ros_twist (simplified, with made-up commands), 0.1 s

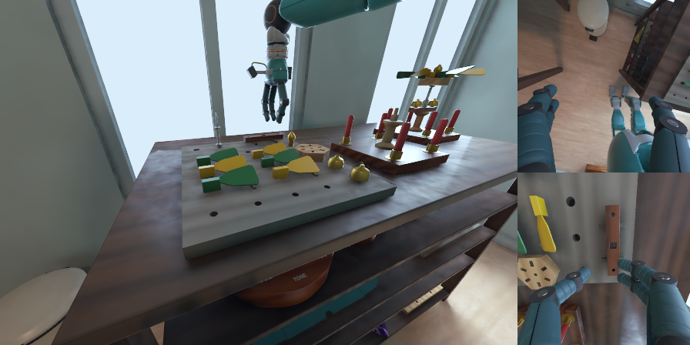R 596 -408 101, -1 1 -100, 98 -22 -2, 38, tips 0 -28 145, 12 27 147, -12 27 146. L 473 243 299, 0 0 -100, 0 -100 0, 126, tips 0 75 145, 12 -74 147, -12 -74 147. Base. Head -35 25. Camera 175 -53 169, 74 -52 -42, -57 -82 0

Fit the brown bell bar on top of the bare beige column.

right_twist: {linear: {x: 0.060, y: 0.053, z: -0.087}, angular: {x: 0.00, y: 0.00, z: 0.00}}
right_gripper: {position: 0.039}
right_thumb: {thumb_x: 0.000, thumb_y: 0.000, thumb_z: 0.000}
right_index: {index_x: 0.000, index_y: 0.000, index_z: 0.000}
right_middle: {middle_x: 0.000, middle_y: 0.000, middle_z: 0.000}
left_twist: {linear: {x: 0.000, y: 0.000, z: 0.000}, angular: {x: 0.00, y: 0.00, z: 0.00}}
left_gripper: {position: 0.126}
left_thumb: {thumb_x: 0.000, thumb_y: 0.000, thumb_z: 0.000}
left_index: {index_x: 0.000, index_y: 0.000, index_z: 0.000}
left_middle: {middle_x: 0.000, middle_y: 0.000, middle_z: 0.000}
cmd_vel: {linear: {x: 0.000, y: 0.000}, angular: {z: 0.00}}
head: {pan: 0.00, tilt: 0.00}
